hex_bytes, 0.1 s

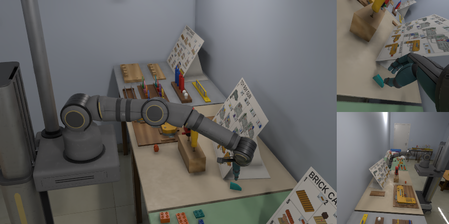R 249 837 1088, -1 100 0, 18 0 98, 22, tips 13 22 105, 20 56 106, 5 57 105. Base. Camera 901, 0 46 89, 100 1 0

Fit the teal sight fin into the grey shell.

800800800800800800BB2800800800800800800800800800800800800
